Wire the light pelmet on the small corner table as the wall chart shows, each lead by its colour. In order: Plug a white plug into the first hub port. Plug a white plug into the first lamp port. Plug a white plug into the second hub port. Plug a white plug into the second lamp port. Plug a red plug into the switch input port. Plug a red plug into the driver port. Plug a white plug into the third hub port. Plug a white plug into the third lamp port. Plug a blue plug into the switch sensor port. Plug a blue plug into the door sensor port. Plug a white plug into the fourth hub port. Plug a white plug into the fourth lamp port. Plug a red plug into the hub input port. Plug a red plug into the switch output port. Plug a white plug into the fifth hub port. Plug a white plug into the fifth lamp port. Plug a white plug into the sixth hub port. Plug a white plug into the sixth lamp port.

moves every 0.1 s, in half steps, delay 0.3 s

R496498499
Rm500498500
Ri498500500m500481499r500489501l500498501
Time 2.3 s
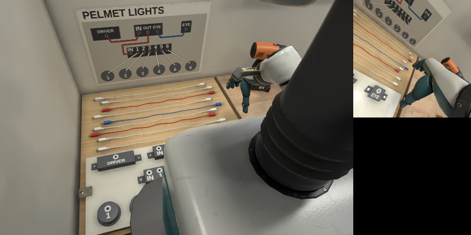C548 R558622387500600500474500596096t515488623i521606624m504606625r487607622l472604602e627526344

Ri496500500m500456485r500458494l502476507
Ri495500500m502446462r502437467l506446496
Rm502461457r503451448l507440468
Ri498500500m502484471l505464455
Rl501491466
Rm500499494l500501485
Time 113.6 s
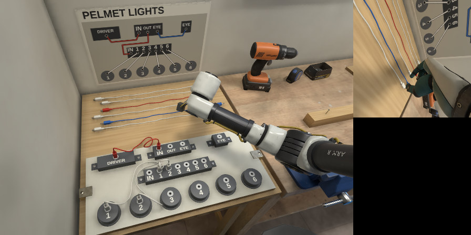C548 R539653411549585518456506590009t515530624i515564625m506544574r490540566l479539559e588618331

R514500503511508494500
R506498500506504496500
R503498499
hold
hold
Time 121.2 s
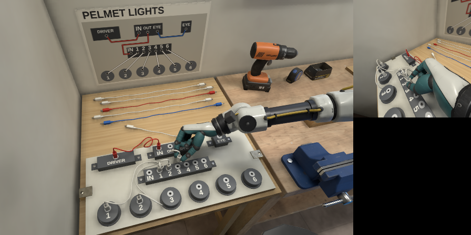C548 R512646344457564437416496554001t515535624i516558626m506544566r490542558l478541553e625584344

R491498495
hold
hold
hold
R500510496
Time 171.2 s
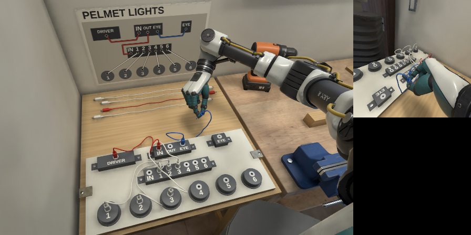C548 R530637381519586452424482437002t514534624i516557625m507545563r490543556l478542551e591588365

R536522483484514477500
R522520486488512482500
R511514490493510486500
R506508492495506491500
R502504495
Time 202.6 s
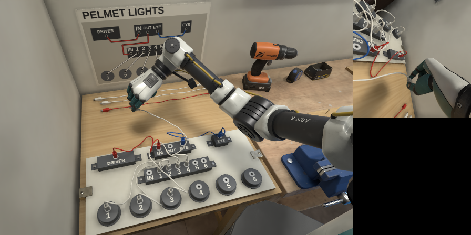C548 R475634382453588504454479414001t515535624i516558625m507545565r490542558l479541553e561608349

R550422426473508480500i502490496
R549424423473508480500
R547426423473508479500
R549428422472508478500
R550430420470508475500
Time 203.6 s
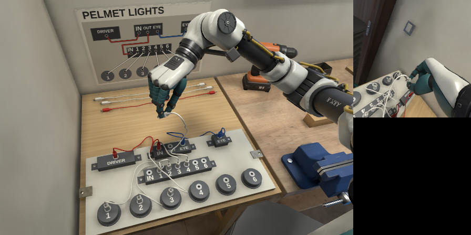C548 R501599344485593466432465435001t515535624i517557625m507545563r490543556l478542551e593592361

R536522455474514470500
R531552470474514470500t502510497i501491497
R533580484476516471500t501506498i500495498
R534598492477518473500t501505499i500496499m500500501l500500501
R537608497481520475500t502506498i501494498r500500501
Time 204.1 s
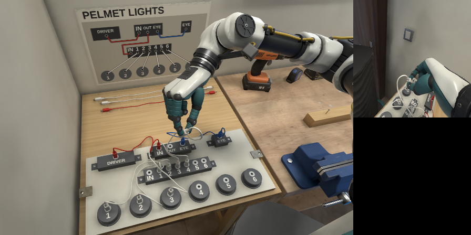C548 R513598328504583444417472453001t515535624i516557625m507545563r490543556l478542551e609570365

R536608499483522475500t502508498i501493498
R538606500487526477500i501491497
R540606501488530479500t501510497i501490497m500500499r500500499
R534598501491530482500t501511497i502489497l501500499
R521582501494530485500
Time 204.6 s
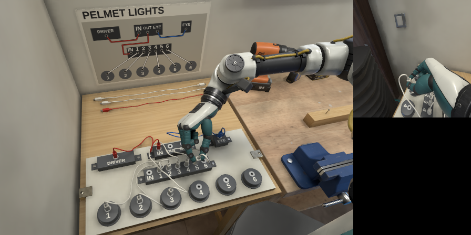C548 R522622326509571430406483471001t515535624i516558625m507545564r490543557l478542552e614567363

R509560499497528489500
R501542498499524491500
R496526499499518496500
R494514498501512498500t502507497i501493497
R496506499t501504498i500496498m500500501r500500501l500500501
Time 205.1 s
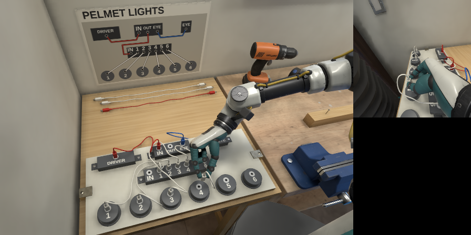C548 R528642326499565424400495497001t515536624i516558626m507545563r490543556l478542551e619571359

Rt501504499m500500502l500499502
R496500499m500499503r500499502
Rr500499502l501499502
hold
hold
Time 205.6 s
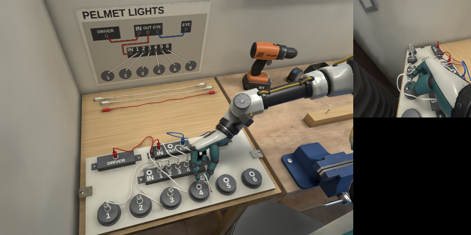C548 R527646327495565424400496504001t515535624i516558625m507544565r490542558l478541552e621574357

R496510499
R494522500498500499500
R494526500
R496524499
R499516497
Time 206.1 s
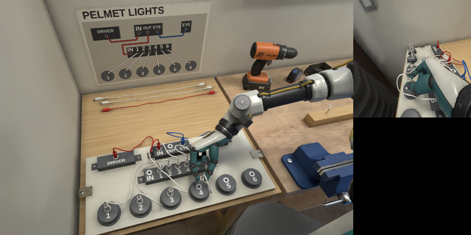C548 R527648327495565424400496504001t515535624i516558625m507544566r490542559l479540554e623580354

R499512497
hold
hold
Rt500506498i501495499
Rt500507497i501494498r500500499l500501499
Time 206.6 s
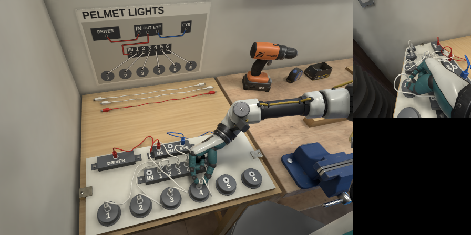C548 R527652327495564423400496504001t515535624i516558625m507544566r490542559l479540554e624588349

Rt500508498i501492498m500501499r500501498
Rt500510497i501489497m500501498l500501498
Rt501512496i502488496
R496500499t501516494i503485494m500500498r499500499
R498504499t501519493i503482492
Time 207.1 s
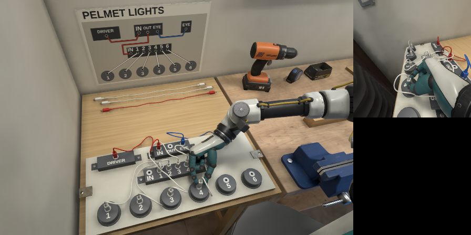C548 R527652327495564424400496504001t515535624i516558625m507544565r490542558l478541553e624588349

R499506497t501512496i502488496r500501499l500500499
R499506497t501515495i503486495
R499506497t501518493i503483493
Rt501521492i503479491
Rt502523490i504477489
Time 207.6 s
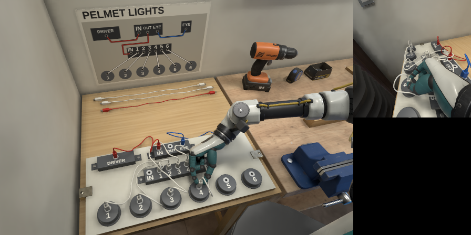C548 R527653327494564423400496504000t515536624i516557625m507545563r490543556l478542551e624589348

Rt502526489i505474488
Rt502527488i505473487m500501500
hold
R499506497
R497510497
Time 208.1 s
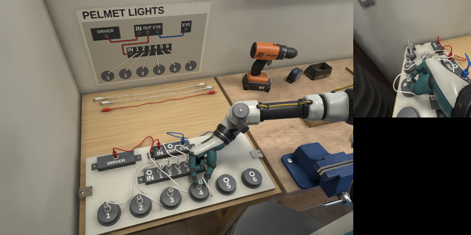C548 R527653327494564423400496504000t515536624i516557625m507545563r490543556l478541551e624590348

R499512497
R499514497
R501516498
R501516498
hold
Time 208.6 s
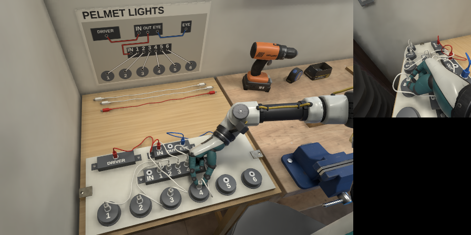C548 R527654327494564423400496504000t516537624i517557625m507545563r490543556l478541551e624592347

hold
R497504497t501520492i502479491
R495498496t500507498i500492498
R496496494t499499500i496501500
R496492494t498497500i493503500
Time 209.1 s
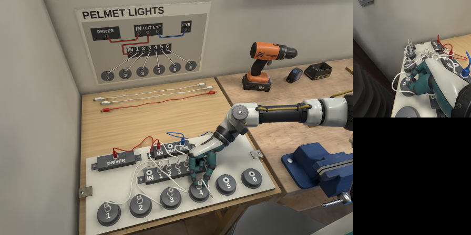C548 R527655327494564423400496504000t517537623i518557625m507545563r490543556l478541551e624593345

R497496495t499495500i498504499
hold
Rm500500501r500499501l500500501
Ri499502500m500499505r500498503l500499504
Rt499499500m500498507r500497504l501497504
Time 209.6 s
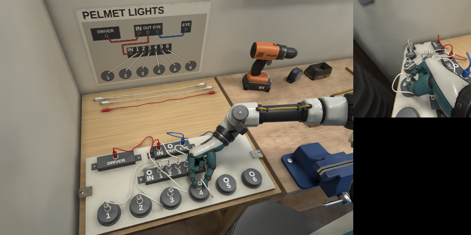C548 R527654326495564424400496504007t516532624i517562625m507545563r490543556l478541551e624593346

Ri499501500m500498505r500498506l500499504
R496498499t499499500m500499504r500500504l500500503
R494500500m499499503r500500504l500500503
Rm499500502
Rt500499501m500500502r500500502l501500502
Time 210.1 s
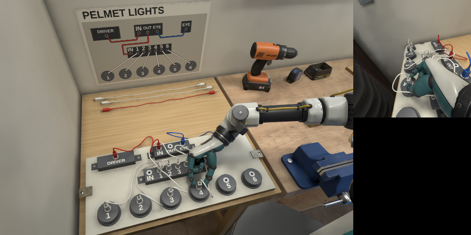C548 R527654326495564424400496504008t515531624i516564625m507543570r490540562l478539556e624593346

Rr500500502
Rm500501502l501500501
hold
R496492505
R498476518501498498500
R499454535501496492500
R497428554504494482500
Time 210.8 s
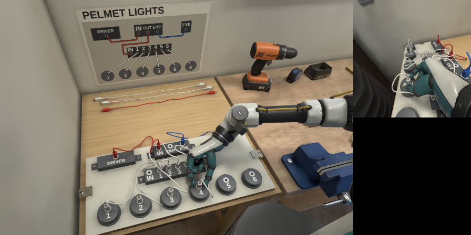C548 R526654327494564424400496504010t515529625i516564625m506543574r490540566l479539559e624593346

R494422570508494475500
R489438589514498471500
R490462600520504473500
R492478605525510475500
R496488602527512475500
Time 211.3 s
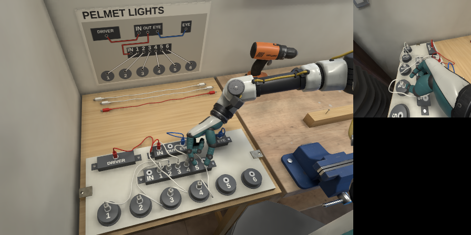C548 R526640342507568427401511501010t515529625i516564625m506543574r490540566l479539559e617571361

R499494599529516476500
R501498591532516479500
R504504588534518480500
R508508583534518482500
R511512582534520482500
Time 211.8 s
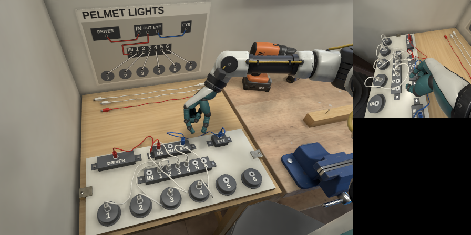C548 R526638366515580441405528515010t515529625i516564625m506543574r490540566l479539559e614573361

R512514578533518484500
R513518574533518484500
R516518573535520484500
R518518571535520484500
R519518570535520484500
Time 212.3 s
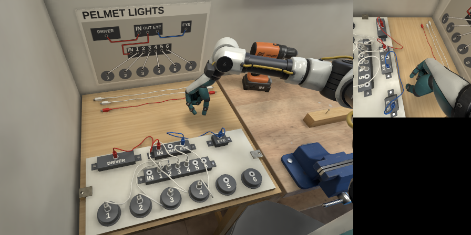C548 R529641388520590462414535538010t515529625i516564625m506543574r490540566l479539559e612582360

R520520568535520484500
R520520566534520486500
R521520564535520484500
R522518562535520484500
R520518561535520484500
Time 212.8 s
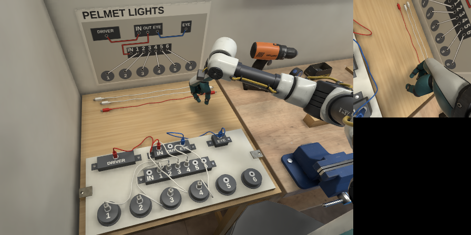C548 R534646409528595486430530564010t515529625i516564625m506543574r490540566l479539559e604598354

R520518559535520484500
R517518556533520484500
R516516554534520482500
R515514551534518482500
R516514547534518482500
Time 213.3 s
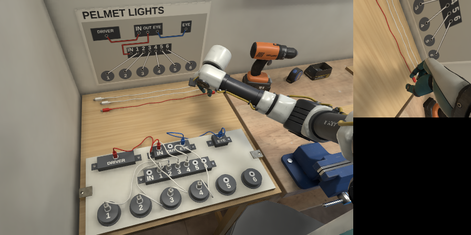C548 R540651426540592506447518583010t515529625i516564625m506543574r490540566l479539559e593610348

R515512543531518483500
R511512535528516486500
R506510527523512489500
R503506516518508491500
R501502509511504493500
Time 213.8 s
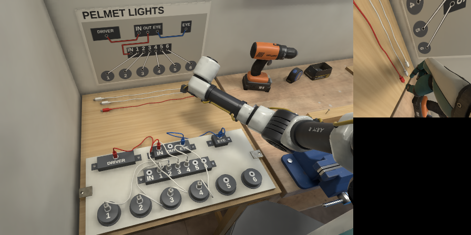C548 R544653438553582519462503592010t515529625i516564625m506543574r490540566l479539559e581614345

R501500503506502496500
hold
hold
hold
hold
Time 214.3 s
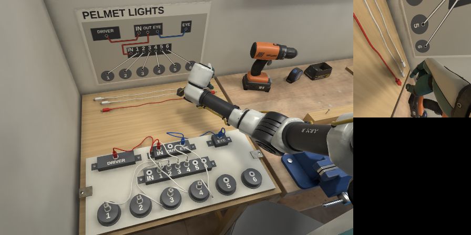C548 R545655442559577525467495594010t515529625i516564625m506543574r490540566l479539559e574616343

hold
R501494496
hold
R503494497
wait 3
R505514497
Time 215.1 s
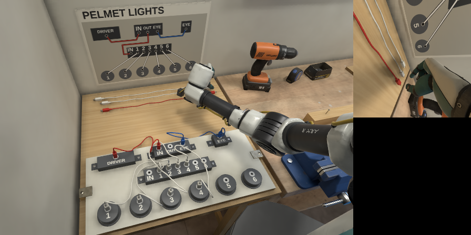C548 R546654441559577525467495594010t515529625i516564625m506543574r490540566l479539559e575616343

R509532499500502500500
R509544499
R504542499
R503536497
R501522496
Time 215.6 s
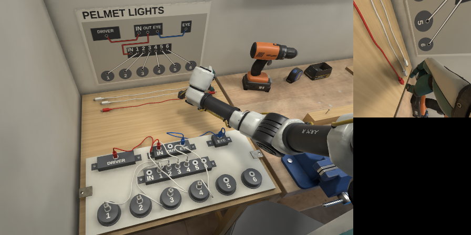C548 R547659441559577524467496594010t515529625i516564625m506543574r490540566l479539559e575616343

R501508498
hold
hold
R503498499t501506500i500496500
hold
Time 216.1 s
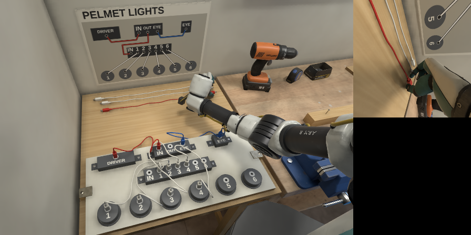C548 R547666442560577524468496594010t514529625i516564625m506543574r490540566l479539559e572617342

Rt501507499i500496500
Rt501506499i500495500
Rt501506500
R501496498t501502499i500498499
Rt502506498i501494498m500500499r500500498l500500499
Rt502510496i502491496m500500497r500500497l500500497
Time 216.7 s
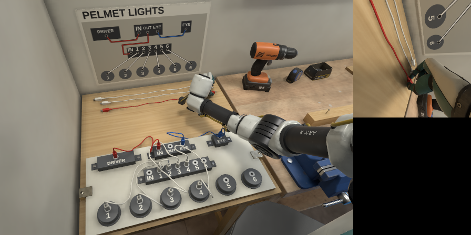C548 R548666442559577524468496594001t514535625i516559626m506543574r490540566l479539559e572617342

Rt502506498i501495498
R500486500t501504499i500497499m500500497r500500497l500500498
R497466501496498499500m500500497r500500497l500501498
R503446499487496500500m500500497
R511436487477496499500i501496499m500500497r500501498l500501498
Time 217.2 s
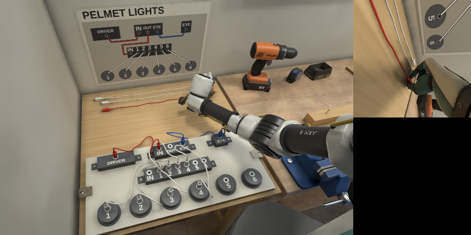C548 R548666442559577524468496594000t514536624i516559625m506544571r490540563l479539557e572617342

R519442475470494496500t501505499i501495499
R521456463464492494500t501506498i501494498m500500498r499501498
R520468458463490496500t501507498i501493498m500500498l500500499
R520476454463490496500t501509497i501492497m500500497r500501498l500501498
R521478450463490496500t501510497i501491497r500501498
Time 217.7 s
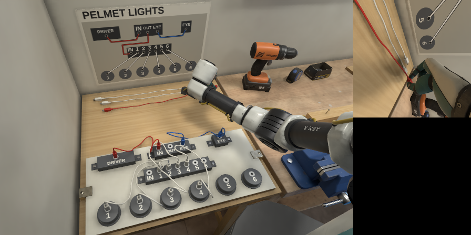C548 R550654439560579514464511593001t514536624i516559625m506544567r490541560l478541554e580613347

R522480446461490497500t501511497i501490497m500501498r500501498l500501498
R523480444463490496500r500501498
R523480442463490496500m500501499
R520480446466492495500i502490496
R517482455472494495500
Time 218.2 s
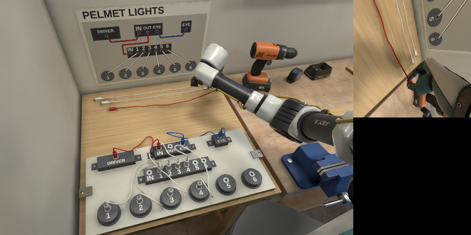C548 R555649427562579495456540581000t514536624i516558625m507545564r490542557l478542551e590607351

R512488470482496496500
R505492485
Rt502508497i501492498
Rt501505498i500495499
Rt501504499i500496499m500499501r500500501l501499501
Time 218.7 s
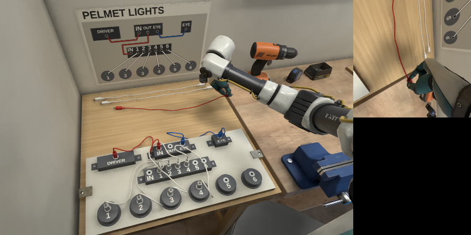C548 R559646416565574483453557567001t514536624i516558625m507545563r490543556l478542551e596603353

Rm500499502r500499502l501499502
Rt501504499m500499503r500499502
Rr500500502l500499502
B503499502
B511497509
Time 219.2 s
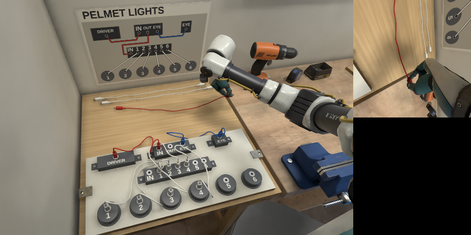C548 R559646416565574482453558567001t514536624i516559625m507544565r490542558l479541552e596603353

B520496516
B523495519
B517496514
hold
hold
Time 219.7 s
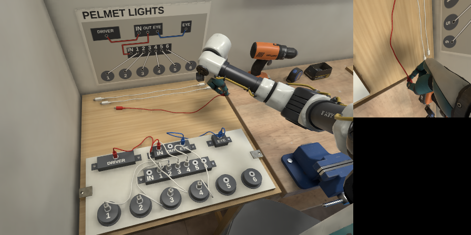C548 R554645418565574484452557566001t515536624i516559625m507544566r490542559l478540554e590603357

hold
hold
hold
hold
hold
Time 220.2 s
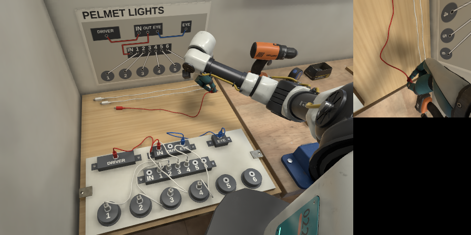C548 R545645421566574485450558565001t515536624i516559625m507544566r490542559l478540554e586602361

hold
R501496496
hold
hold
hold
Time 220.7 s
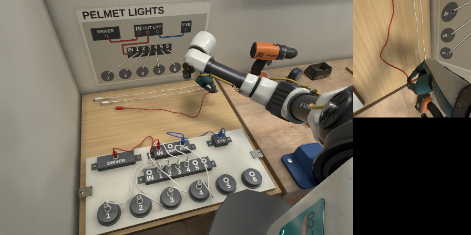C548 R545646422566573485450558564001t515536624i516559625m507544566r490542559l478540554e584603361

hold
R504494484492498499500t500504499m500500501
R512490468484496498500
R521484446474492496500
R527482429466488493500t500506498i501494498
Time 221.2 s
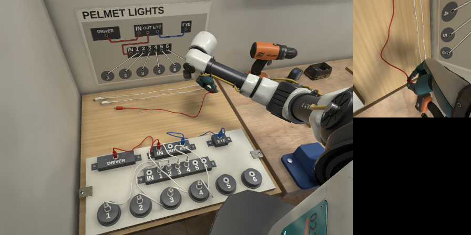C548 R545646421566574485450558565001t515536624i516559625m507544566r490542559l478540554e584603361

R527478420461486491500t500507498i501493498m500500499r500500499l501501499
R524476417461488491500t500508497i501492497m500501498r500500498
R521476414461488491500t501509497i502491497m500500497l500501498
R518476408461488491500t502510497i502490497m500500497r499501498
R516480403459488490500m500500498
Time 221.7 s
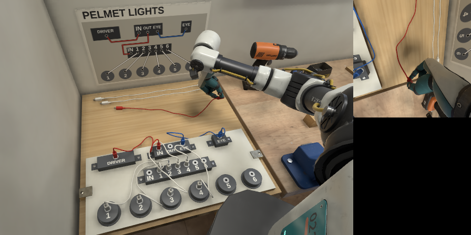C548 R550643408571566475449573546000t514536624i516559625m507544567r490542559l478540554e593594364

R516482399459488490500l500500499
R517486391458488492500
R516490386462488494500
R515496384461488496500
R509500381461490500500
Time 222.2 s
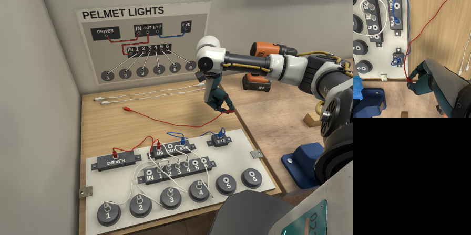C548 R555637382580548463452587509000t514536624i516558625m507545563r489543556l478542551e602580368

R495498386460494508500
R475492398462496515500
R449486420465500523500
R427484440470502529500
R411482457473506532500t502509497i501491497r500500499
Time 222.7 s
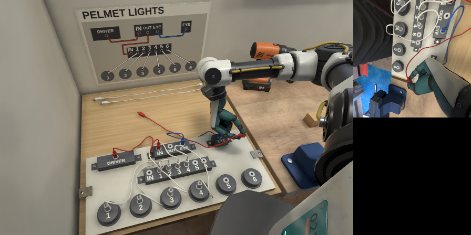C548 R558636357583536458453586479000t514536624i516558625m507545563r489543556l478541551e604576368

R404482465476506534500t502508498i501492497
R397482473478508534500t501507498i500493498
R391484477480508535500t501506498i500495498
R386484484482508536500t501504499i500497499m500500501r500500501l501500501
R387486488486508537500i501496499m500500502r500499502l501499502
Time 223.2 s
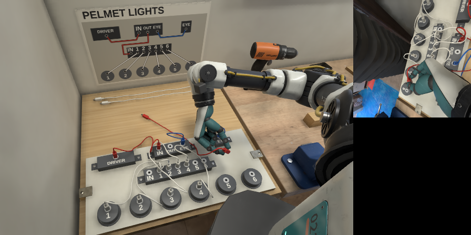C548 R540633342573543447434564461000t514536624i516558625m507545563r490543556l478541551e599593362

R384488489486508537500t501506498i501494498r500499502
R386492490488506536500t501507498i501493498l500500501
R385496492488504536500t501508498i501492498r500501499l500501500
R389506493490502537500t501509497i501491497m500500499l500501499
R412532494491498535500t502510497i502490497m500500498
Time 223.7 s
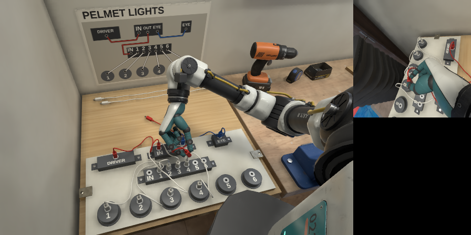C548 R509630338552555435415531458001t514536624i516559625m507545565r490542558l479541553e575614352

R440554494492496531500t502511496i502489496r500500499
R475564497495496524500l500500499
R499556497498496516500
R509540499501498509500
R507520498t501508498i501493498
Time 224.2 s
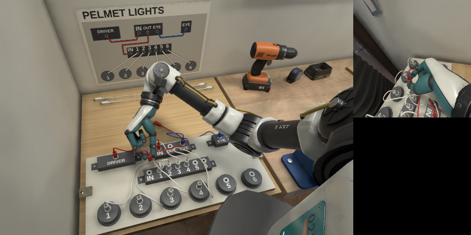C548 R487636337537561430410504456000t515536624i516558625m507545563r490543557l478542552e559620344

R503506497501500503500t501505499i500496499m500500501l501500501
Rm500500502r500500501l501500502
Rr500499502l501499502
Rm499500502r500499502
hold
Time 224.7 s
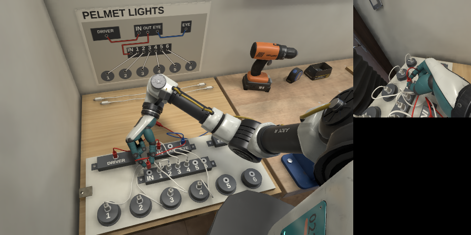C548 R487646337533564430411496454001t515536624i516559625m507544564r490543556l478541551e559622341

R503504499
R502514501
R502522501
R500522500
R501520498
